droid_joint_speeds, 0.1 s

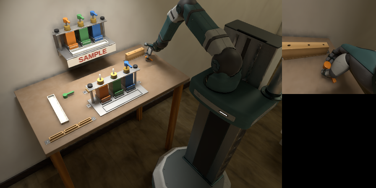R joints 105 67 83 -13 35, -85 -665 860, 29 -26 -92, -67 -74 0, 32, tips 15 23 124, 21 69 125, 4 69 125. Torso joints 751. Base. Camera 778 362 1720, -46 -58 -67, -79 61 2

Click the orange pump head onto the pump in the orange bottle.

[0.00, 0.00, 0.00, 0.00, 0.00, 0.75, 0.000, 0.012, 0.000, 0.000, -0.015, 0.000, 0.000, -0.015, 0.000, 0.000, 0.000, 0.000, 0.00]
